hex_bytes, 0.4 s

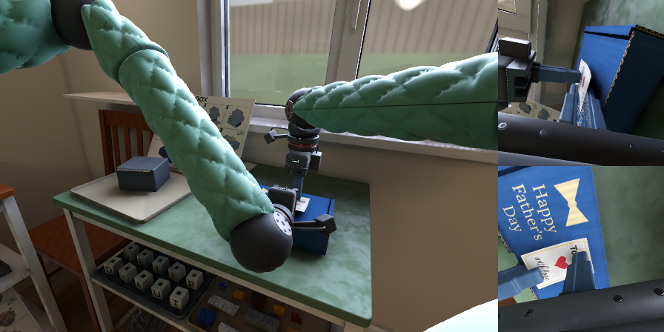R 124 283 519, 0 100 0, 39 0 92, 0. L 98 279 457, 37 28 89, -11 96 -26, 10. Base. Camera 1121, 1 37 93, 100 -2 0

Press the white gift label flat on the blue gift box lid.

8057F27A4800800800FFF7F07D3587800800800EA5800800800
